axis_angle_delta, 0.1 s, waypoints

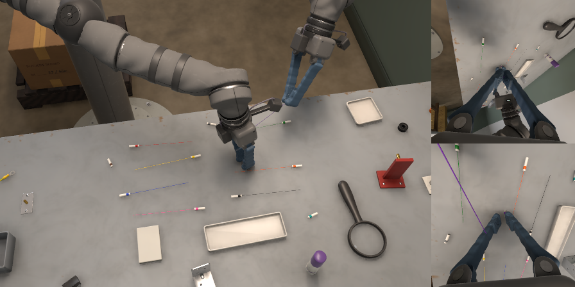R 707 65 17, 19 9 -98, 97 -19 17, 11. L 694 209 125, 25 -57 -78, 85 -25 46, 0. Camera 1058 -309 926, -41 32 -85, 62 78 0

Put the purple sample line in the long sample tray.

right position: -0.1 0.0 1.1; rotation: 0.42 0.90 -0.10 0.2; gripper: 1.8
left position: -5.7 -3.6 0.0; rotation: -0.93 0.28 -0.23 4.3
